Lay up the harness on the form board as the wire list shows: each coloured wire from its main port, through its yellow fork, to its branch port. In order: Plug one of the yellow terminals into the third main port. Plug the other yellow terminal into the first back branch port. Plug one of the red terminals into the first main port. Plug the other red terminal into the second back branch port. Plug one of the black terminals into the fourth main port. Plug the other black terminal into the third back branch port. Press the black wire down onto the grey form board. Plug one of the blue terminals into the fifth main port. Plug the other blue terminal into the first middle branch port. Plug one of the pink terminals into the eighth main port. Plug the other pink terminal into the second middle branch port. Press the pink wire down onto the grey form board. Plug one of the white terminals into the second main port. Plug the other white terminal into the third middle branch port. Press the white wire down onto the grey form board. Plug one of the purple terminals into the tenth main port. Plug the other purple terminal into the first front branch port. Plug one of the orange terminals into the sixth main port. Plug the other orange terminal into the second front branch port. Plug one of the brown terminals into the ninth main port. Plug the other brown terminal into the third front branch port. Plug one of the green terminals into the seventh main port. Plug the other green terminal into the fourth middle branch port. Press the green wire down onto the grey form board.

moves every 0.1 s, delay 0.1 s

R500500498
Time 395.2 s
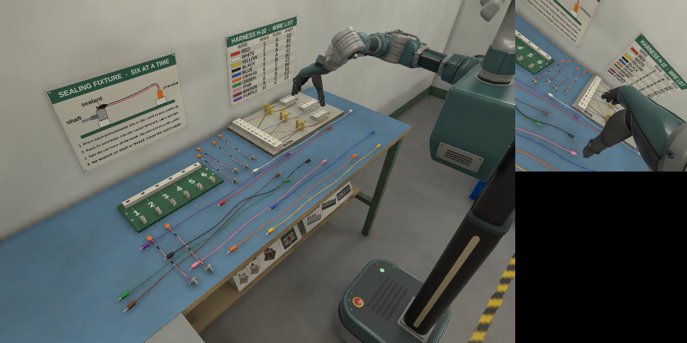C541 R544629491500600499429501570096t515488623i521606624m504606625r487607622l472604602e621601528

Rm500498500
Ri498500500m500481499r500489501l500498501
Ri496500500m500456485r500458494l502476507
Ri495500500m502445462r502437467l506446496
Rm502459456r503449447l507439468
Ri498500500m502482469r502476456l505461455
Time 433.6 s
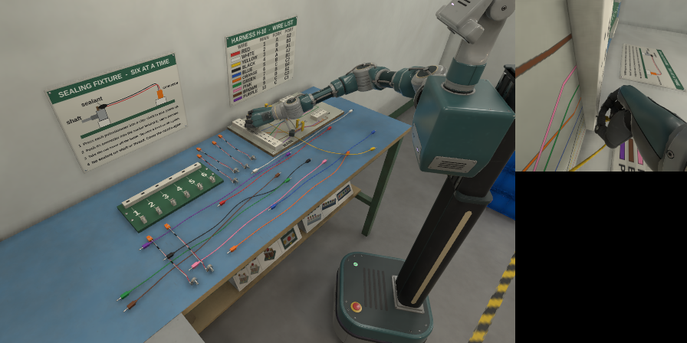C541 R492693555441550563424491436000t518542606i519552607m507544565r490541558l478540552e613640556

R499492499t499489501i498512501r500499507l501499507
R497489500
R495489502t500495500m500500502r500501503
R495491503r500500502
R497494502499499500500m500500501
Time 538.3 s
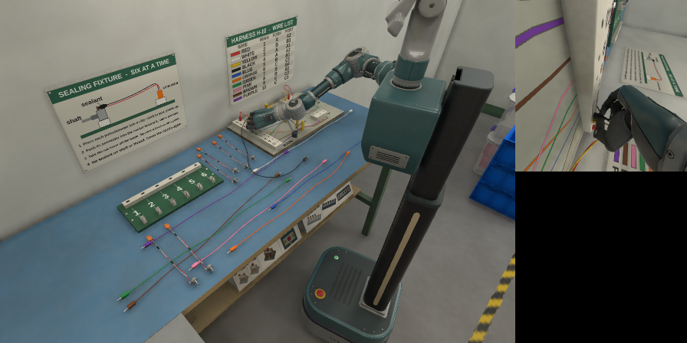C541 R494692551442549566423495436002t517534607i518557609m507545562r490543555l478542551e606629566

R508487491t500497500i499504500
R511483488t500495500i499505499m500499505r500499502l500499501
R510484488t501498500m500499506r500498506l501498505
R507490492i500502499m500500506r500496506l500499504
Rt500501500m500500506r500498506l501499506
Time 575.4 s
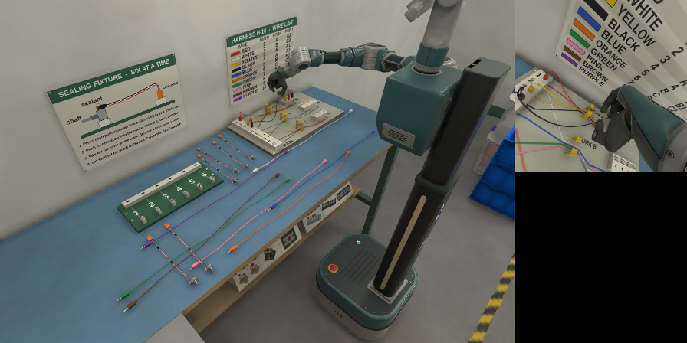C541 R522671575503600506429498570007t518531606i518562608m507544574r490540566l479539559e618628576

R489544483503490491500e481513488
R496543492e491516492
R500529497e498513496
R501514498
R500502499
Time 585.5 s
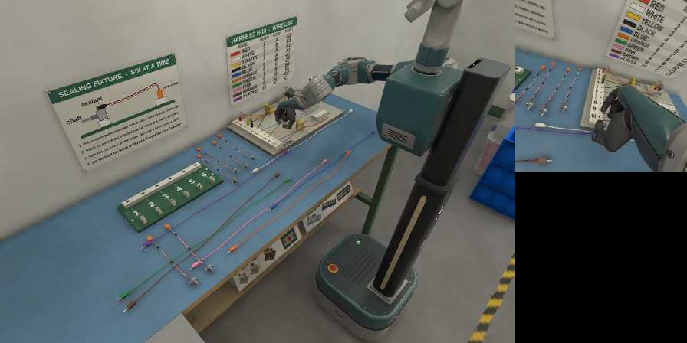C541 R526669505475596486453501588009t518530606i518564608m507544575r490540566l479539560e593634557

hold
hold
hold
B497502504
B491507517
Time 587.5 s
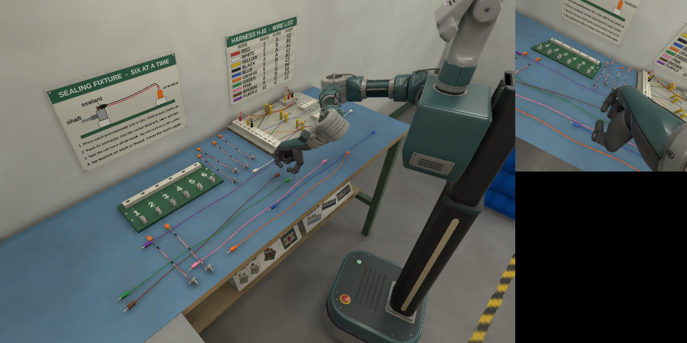C541 R523669444481596479429501571009t518530606i518564608m507544575r490540566l479539560e572633514

hold
hold
R501512500
R500526500
R500542501501500500500
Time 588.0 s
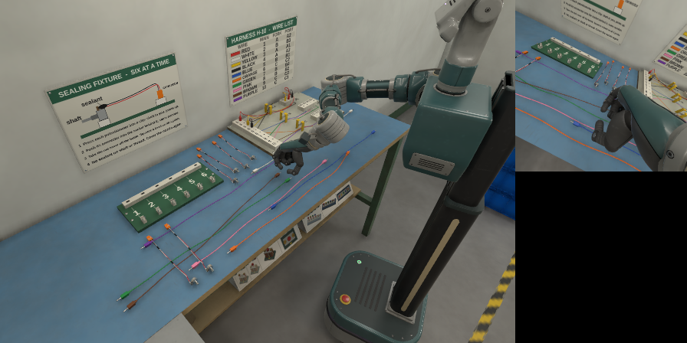C541 R523674444481596479429501571009t518530606i518564608m507544575r490540566l479539560e573636514

R500548501e507520501
R501546502501501500500
R500535501
R501520500
hold
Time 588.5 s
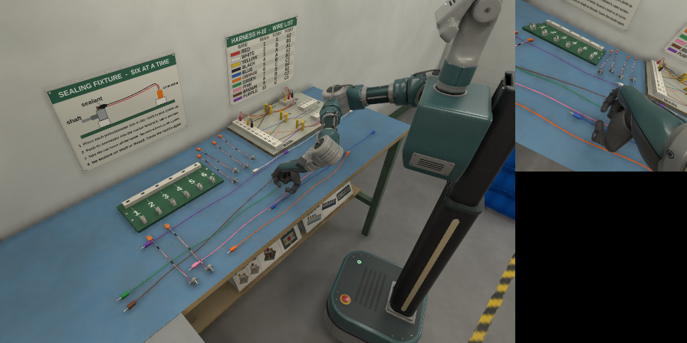C541 R523693445481596480430501571009t518530606i518564608m507544575r490540566l479539560e576645514

hold
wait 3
R500500500
hold
hold
hold
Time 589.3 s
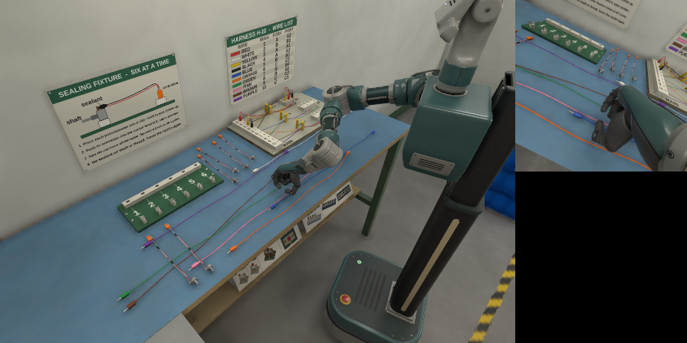C541 R523693445481596480430501571009t518530606i518564608m507544575r490540566l479539560e576645514

R495504492
R489508484501500499500
R485512477e494514473
R484512476501501499500e498524469
R484513476501501499500e501526467
R483513476501501499500
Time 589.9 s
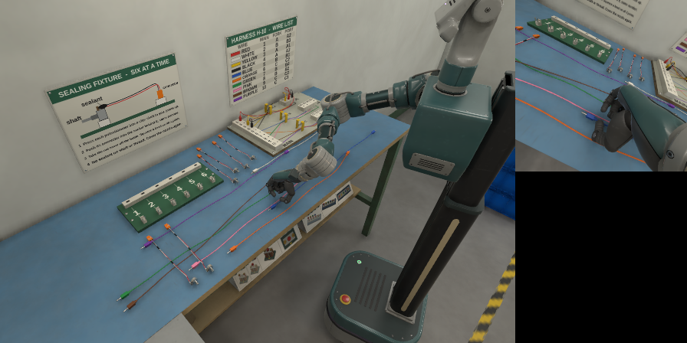C541 R517698437483597482430501572009t518530606i518564608m507544575r490540566l479539560e574653502

R485514478501501500500
R488515483
R494514490
R498512496e503509493
R501507500500500500500e504508498
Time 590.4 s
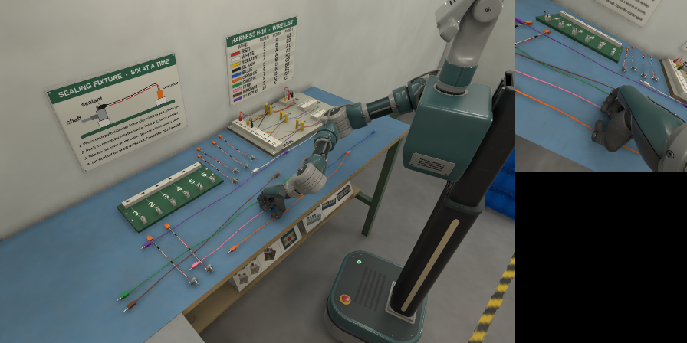C541 R510706429483597483431501572009t518530606i518564608m507544575r490540566l479539560e573656492

hold
Ri499500500
hold
Rt499499501
R500502503i499500501
R497500507500500501500
R499500513498500503500
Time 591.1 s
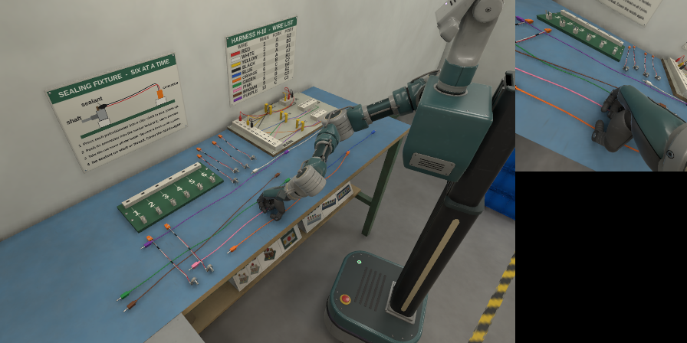C541 R510706429483597483431501572009t518530606i518563607m507544575r490540566l479539560e574657492

R506500518494501506500
R514500519491501509500
R518500519490500510500
R516500514492500508500i499501500
R509500508495500505500e509503517
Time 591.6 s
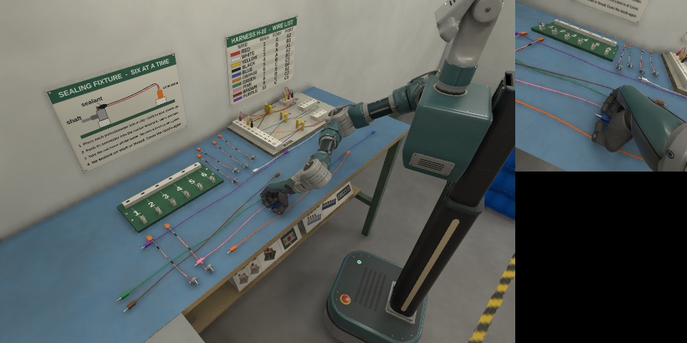C541 R514706436471592472431501572010t517530607i518564608m507544575r490540566l479539560e582662507

R503501501t500505500i500495500
Ri501495500
R501501499i501495500
Rt500503500i501494500
hold
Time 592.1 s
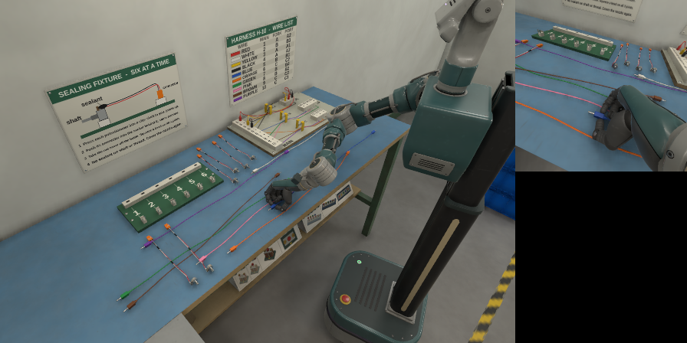C541 R515706437469590469431501572003t517534607i518559608m507544575r490540566l479539560e583662508

R500501500i500495500
Rt501503498i501495497m500500499
Rt502512492i503487491m500500497r500500498l500500498
Rt503521486i505480485r500500497
Rm500500497l501500497
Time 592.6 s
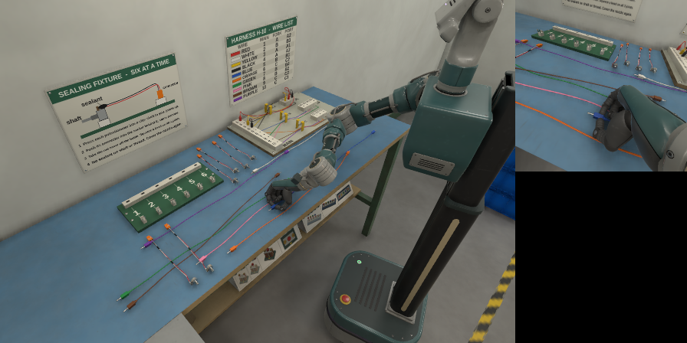C541 R515706437469590469431500572000t518534606i519555608m507544573r491540565l479539559e583662508

Rt502523485i505479484m500500497r500500497
R501499499i505478484m500500497r500500497l501500497
R501489500m500500497
R500477500t503523484i505477483m500500497r500500497l500500498
R499466504501499499500t502520487i504480485m500500497l500500498
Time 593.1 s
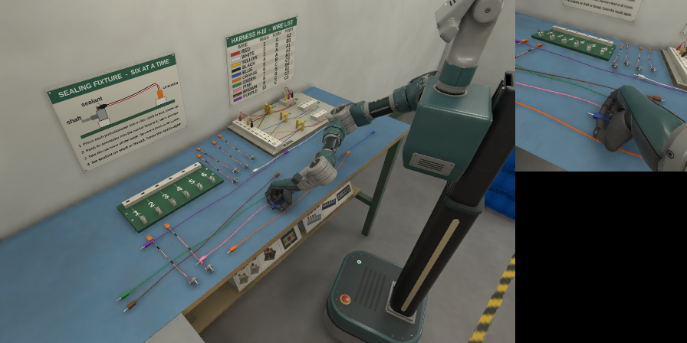C541 R515703437469590469431500572000t518535607i519555609m507544568r491540561l480539555e582661509

R499462508502498499500t502516491i503484489m500500497r499500497l500500498e492479510
R498458521505495498500t501512493i502488492m500500497r499501497l500501498e493471521
R497456533509491497500m500500497l500501498e497466530
R495455542511489497500t501513493i502487491e502463535
R495455544511488497500t501512494i501488492m500501498r500501499l500501499e506461536
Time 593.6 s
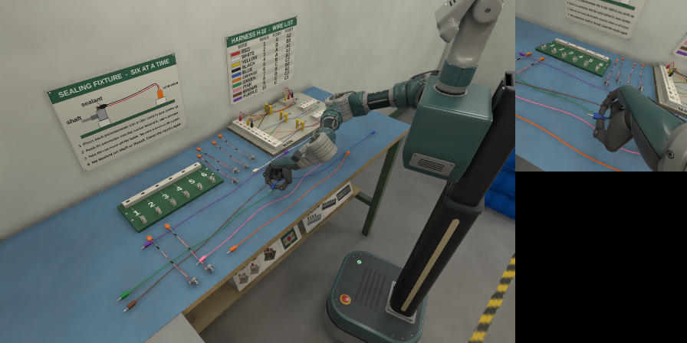C541 R514683448474593475425497566000t517535606i520555609m507544563r490540557l479540552e580647520

R495458546511488496500r500502499e510461536
R495461548512487495500
R494468553513486495500
R494474556514485496500
R494483559515485496500
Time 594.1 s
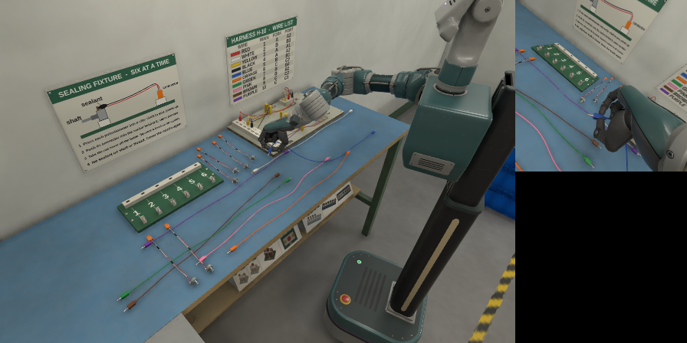C541 R512664474486599490411493546000t517535606i520555609m507545562r490542556l478541551e588629537

R494490559515485495500t503514493i502486491m500500501r500501500l500501500e526478527
R494498560515484495500t503516491i503484489
R494502560516484495500t503519489i503482487
R495505561516484495500t504521487i505480485
R494506560516484495500t504523485i505478483
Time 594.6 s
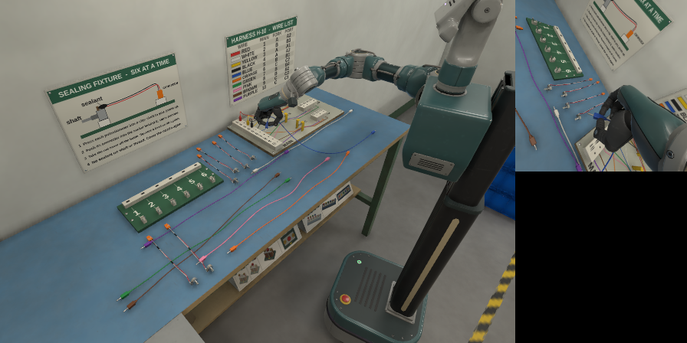C541 R510662505495599512402493518000t517535607i519555609m507545563r490543556l478542551e601621548

R494506561515484495500t504524484i505477482e521492513
R495506559515485495500e517491510
R496504552513487496500
R497504540511489497500
R498503523507493499500
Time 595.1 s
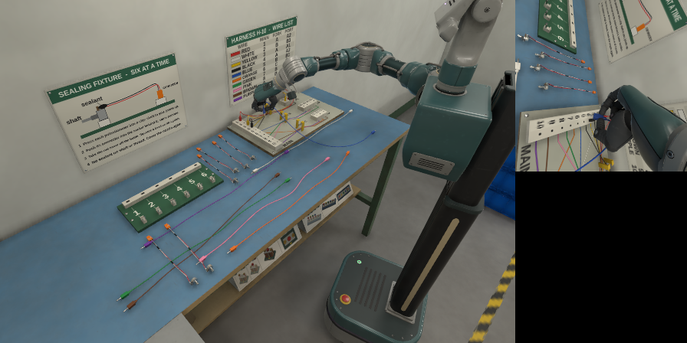C541 R508665535498594534400501491000t517535607i519555609m507545563r490543556l478542551e609618553

hold
R500499499t505522485i505479482
Rt504518489i504482487m500500499r499501499l500500499
Rt503514492i503486490m500501498r499501498
Rt502512494i502488492m500500499r500501499
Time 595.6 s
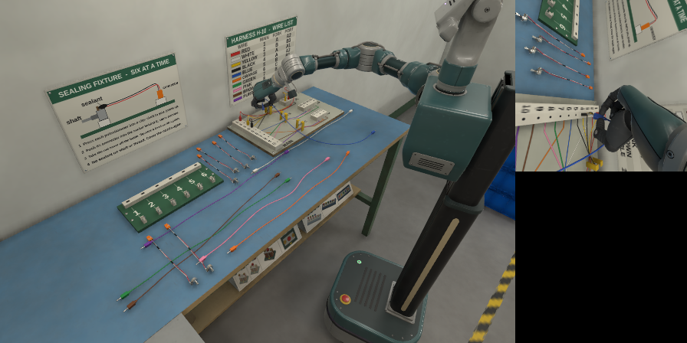C541 R507665540497592538401502487000t517535607i518555609m507545562r490543556l478542550e610618553

Ri503488492
R501500498
hold
hold
hold
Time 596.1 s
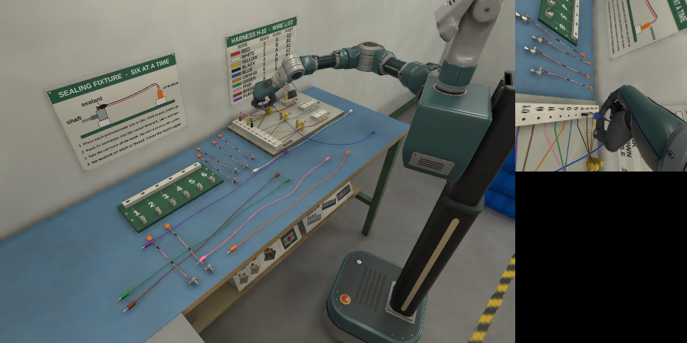C541 R508665540497592538401502487000t517535607i518555609m507545562r490544555l478542550e610618553

R498505500507494504500
R496510502513488509500
R495514504517485511500t503513493i503487491m500500501r500499501l501500501
R495513505517485512500
R495515504518485512500t502512493i503488492
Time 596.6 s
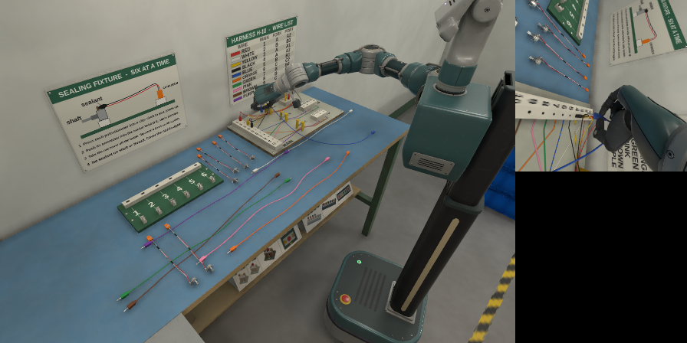C541 R505670542477581554405494469000t518534607i519555609m507545562r490543556l478542551e614623555

R495514503517485512500t502514492i503487491
R495514504517485512500
R495514505517485512500
R495515504518485512500
R495513504516486511500
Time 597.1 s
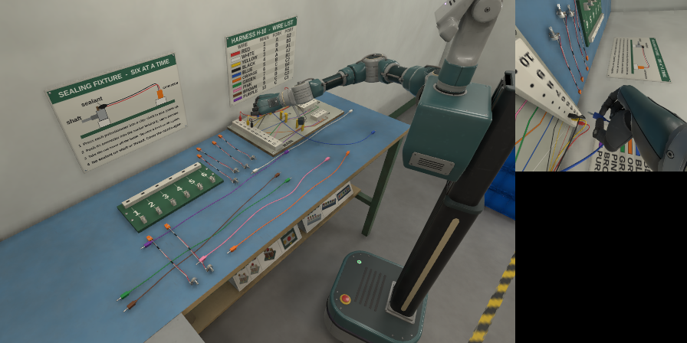C541 R501676545448555565419490443001t518534607i519555609m507545563r490543556l478542551e620633555

R497509502511491507500t501516491i503485490
Rt501515491
R500499499501499501500t501512493i503488492r499500499
Ri502488492
hold
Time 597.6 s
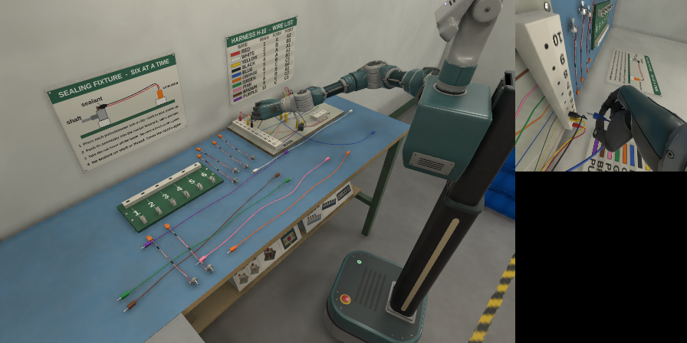C541 R499678546439546565424491435001t518534607i519555609m507545563r490543556l478542551e623637555

hold
R500508499e498504498
R499518499501501500500e496512495
R498525498e497518493
R498523499502501501500e497518493
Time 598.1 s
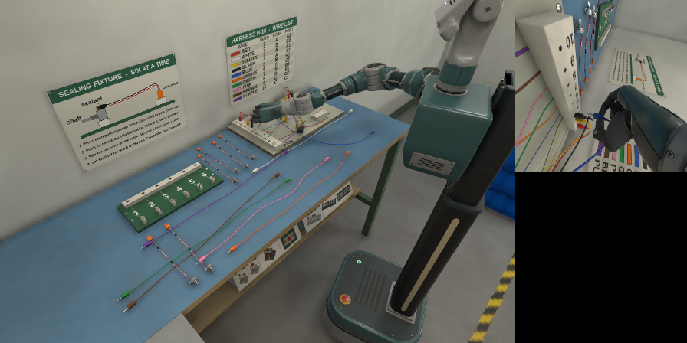C541 R499684546439545565424491436001t518534607i519555609m507545563r489543556l478542551e622641553

R500517499e499513495
R500510499e501508497
R500503499500500500500e500504498
hold
hold
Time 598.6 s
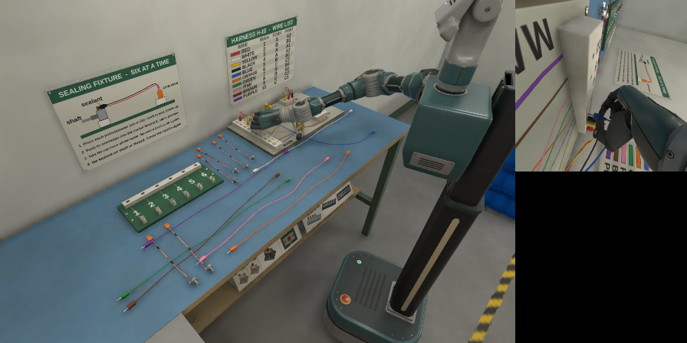C541 R499689547439544566424492436000t518535607i519555609m507545563r489543556l478542551e621645552

hold
hold
hold
R501502498
R501506498
R500508498
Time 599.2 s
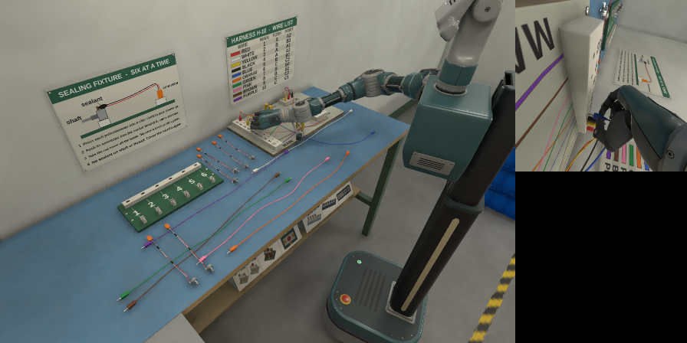C541 R499689547439544566424492436000t517535606i519555609m507545563r489543556l478542551e621646552

R500509499t502514493i503486491
R500509499t502516492i503484489
R501510498t503518490i504482487
Rt505520488i505480485
Rt505522486i505478483
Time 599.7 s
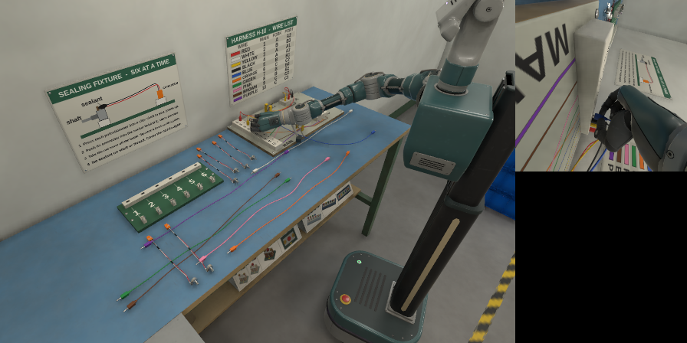C541 R499692546439544566424492436000t516535606i519555609m507545563r489543556l478542551e621648551

R500505499t505523485i505478481
hold
hold
R501502499500500499500t502513494i502487492
R501500499t499500500i500499500
Rt500499500i500501500
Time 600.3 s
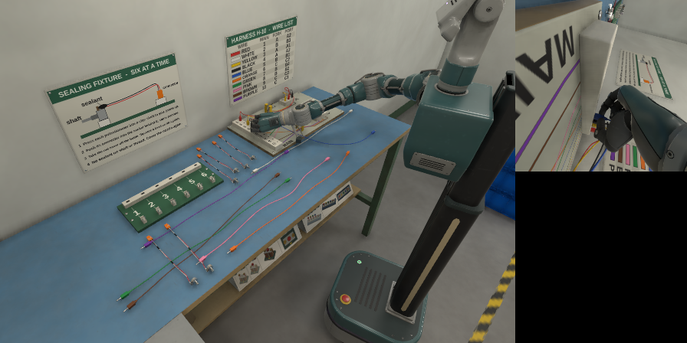C541 R499692547439544566424492436000t516535606i520555609m507545563r489543556l478542551e621647551

R501499498t500498500i500502500
R505494494t500497500i499502500
R509488490t500497500i499502500
R511483487t501495500i499507499m500499504r500499504l500499503
R510484488t501497500i499506499m500498507
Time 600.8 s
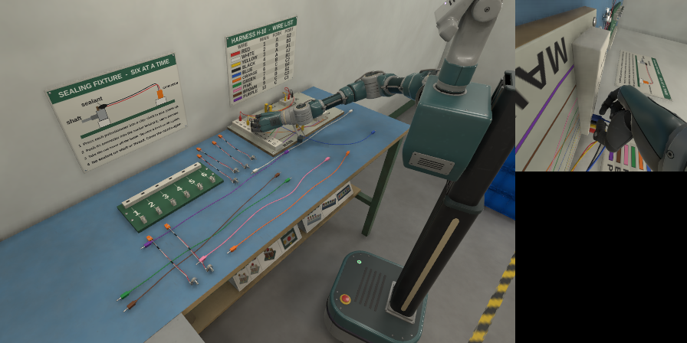C541 R501690544440544566424492436006t516531606i518558609m507545563r489543556l478542551e623645552

R506490492t501500500m500498507r500498507l501498506
Ri500501499m499500506l500499503
R501499499m499500505r500501503l500500503
Rr500500502l500500502
Rm500500502r500500502
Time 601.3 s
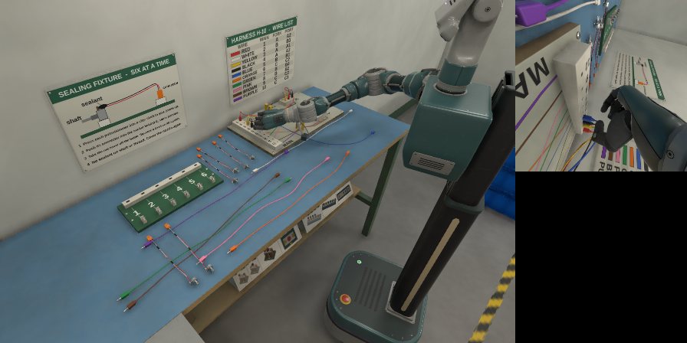C541 R503686542440544566424492436008t517531606i518564608m506543573r490541563l478540557e624644553

R501491498
R502476496r500500501l501500501
R507458496499502500500t501499500r500499501
R516448495496507499500
R528454498491513498500t500499500l500499501e511472510
